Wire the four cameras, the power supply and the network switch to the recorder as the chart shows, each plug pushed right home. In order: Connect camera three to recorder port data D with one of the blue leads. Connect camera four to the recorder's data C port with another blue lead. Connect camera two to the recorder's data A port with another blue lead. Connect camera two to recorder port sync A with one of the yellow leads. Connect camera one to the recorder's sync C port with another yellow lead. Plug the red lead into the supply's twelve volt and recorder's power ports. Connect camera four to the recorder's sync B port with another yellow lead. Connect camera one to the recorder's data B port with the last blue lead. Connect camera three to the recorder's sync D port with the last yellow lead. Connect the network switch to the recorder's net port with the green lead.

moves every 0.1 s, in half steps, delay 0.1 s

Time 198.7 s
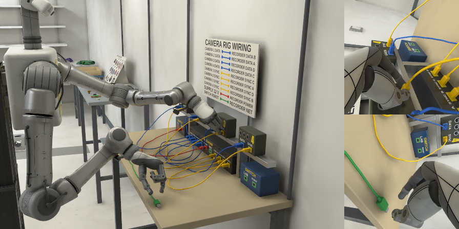C515 R485650539523577440593500536012t515530634i517571636m507547580r489543571e393643505 L549621619561577519467503594000t517461634i517437635m507452568r489454560e436593675

L503498503t503473488i505527487
Lt501490497i502510497
Lt500501500i499500500
Li499499500
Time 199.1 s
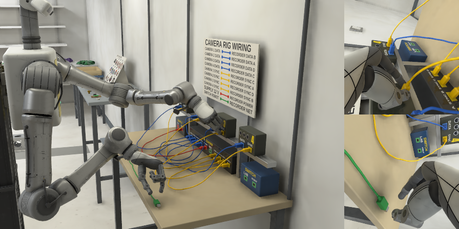C515 R484650539523577440593500536012t515530634i517571636m507547580r489543571e393643505 L550621619561577519467504594002t517462634i518436636m507452568r489454560e436592674

hold
L500500504t500500499i500499500
Lt500502500i500498500
Lt499506500i500495499m500501503r500501503
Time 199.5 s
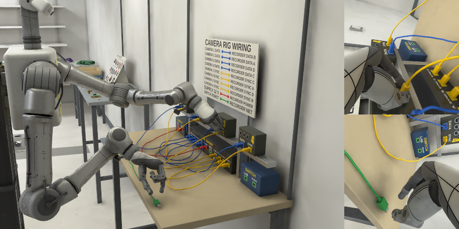C515 R485650539523577440593500536012t515530634i517571636m507547580r489543571e393643505 L550621619561577519467504594004t516463634i517434636m507452568r489454560e436592674

Li499495499m500503505r500502506
Lt499503501i499497500m500501507r500503507
L494496500i500500501m500500504r500502507
L486492497500496500500m500500503r500500505
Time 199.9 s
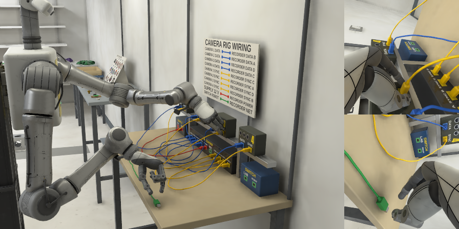C515 R485650539523577440593500536012t515530634i517571636m507547580r489543571e393643505 L550621619561577519467504594011t515468634i516429636m507453574r489457568e436592674

L474488490500492500500m500500502
L452482479502484501500m500500502
L433476474504476501500m500500502r500500501
L418474479504470501500t500502499i500498499m499500502e478532502
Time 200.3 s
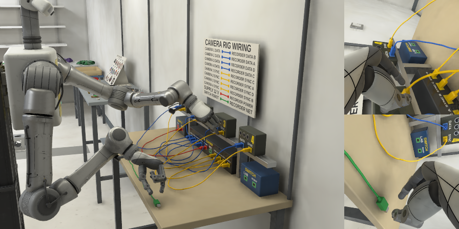C515 R485650539523577440593500536012t515530634i517571636m507547580r489543571e393643505 L541618616558577526457502590010t515468635i517431636m507454577r489456571e433598674

L410478489503468499500m499500502e478526513
L408490510501468498500m500500502e469534518
L410502532501470498500i499499500m500499502e453554510
L413514552499472497500e440564516
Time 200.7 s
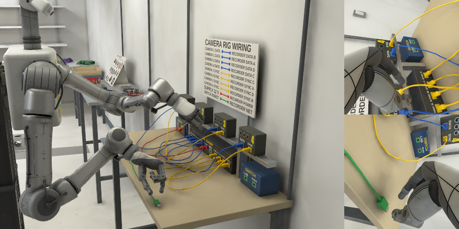C515 R485650539523577440593500536012t515530634i517571636m507547580r489543571e393643505 L523615618553576538438503579013t515470634i517429635m507454579r489456571e426606677

L415520566498472495500
L417524575500472496500
L417524575500474496500
L418524573500474496500
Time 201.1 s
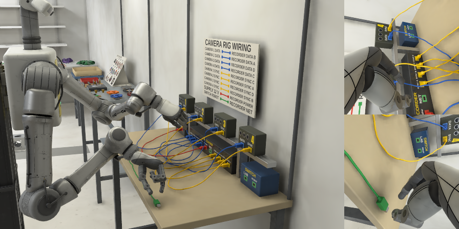C515 R485650539523577440593500536012t515530634i517571636m507547580r489543571e393643505 L506620632548575546425507566013t515470634i516428635m507453580r489456571e410618684

L418524573498472495500
L417524575498472495500
L417526575500474496500
L417526575500474496500
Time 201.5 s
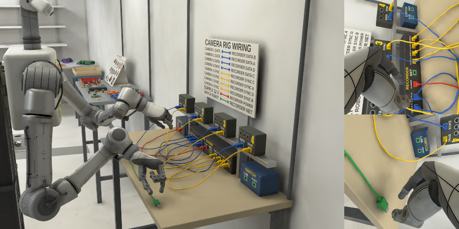C515 R485650539523577440593500536012t515530634i517571636m507547580r489543571e394643505 L491624646542574552416512552013t515470634i516428635m507453580r489456571e397625688

L418524573500474496500
R498498499 L418524573500472496500e408518522
L418526573498472495500e406512521
L418526573498474495500
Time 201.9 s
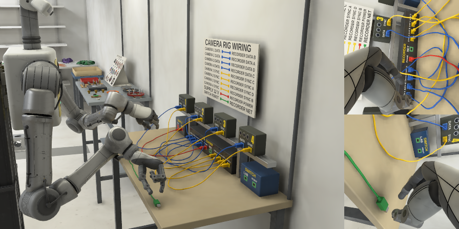C515 R485650539523577440593500536012t515530634i517571636m507547580r489543571e394643505 L474629661535574558408516536013t515470634i516428635m507453580r489456571e377630693

L418524573500474496500
L418524573500474496500
L418524573500472496500
L418524573500472496500e399490510
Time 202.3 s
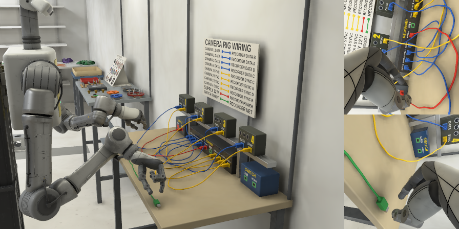C515 R485650539523577440593500536012t515530634i517571636m507547580r489543571e394643505 L454635679526574562403521516013t515470634i516428635m507453580r489456571e350632697

L420524574498474495500e399482510
L421524570500474496500e405480506
L425526565499474497500
L437526553499472504500
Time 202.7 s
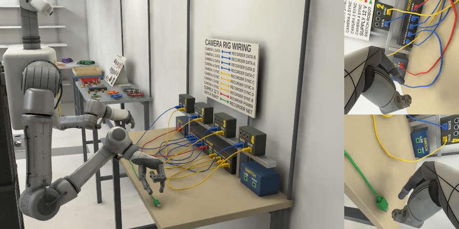C515 R484650539523577440593500536012t515530634i517571636m507547580r489543571e394643505 L440639692518574564403524500013t515470634i516428635m507453580r489456571e334629699

L446528541498472512500
L460528525497472518500
L471528514495472524500
L476528506495474524500
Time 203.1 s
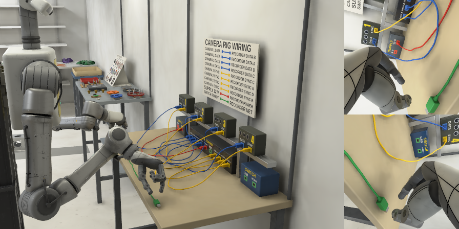C515 R485650539523577440593500536012t515530634i517571636m507547580r489543571e394643505 L428646701496577563403513477013t515470634i516428635m507453580r489456571e328630695

L481524504496478522500
L487516501498484516500
L492508499498490512500
L496504499
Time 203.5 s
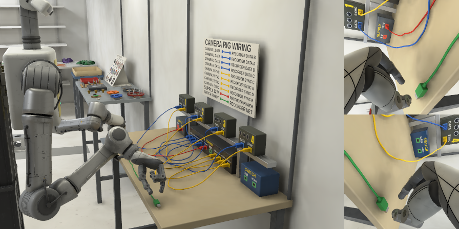C515 R485650539523577440593500536012t515530634i517571636m507547580r489543571e394643505 L424650702479577560406501466013t515470634i516428635m507453580r489456571e333633691

L498500499e507498505
hold
hold
hold
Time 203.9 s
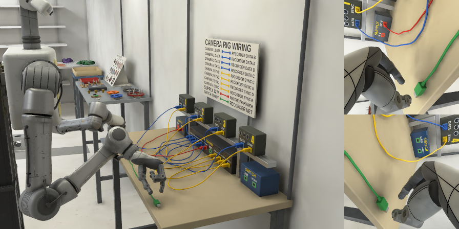C515 R485650539523577440593500536012t515530634i517571636m507547580r489543571e394643505 L424651702478577560406500465013t515470634i516428635m507453580r489456571e333633692

hold
L499498497
L500500496
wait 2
L498498499
hold
R498504499 L498502499
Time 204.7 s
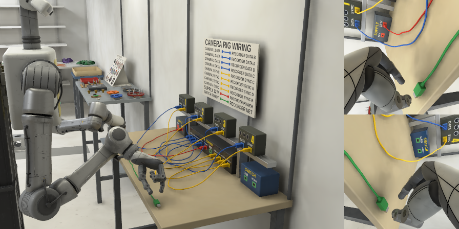C515 R485650539523577440593500536012t515530634i517571636m507547580r489543571e394643505 L424651701478577560406500465013t515470634i516428635m507453580r489456571e334633691

R499512497 L498510499502500501500
R499524497500502500500 L496520499
R499532497 L496526499502498501500
R497534497e490498492 L498528499
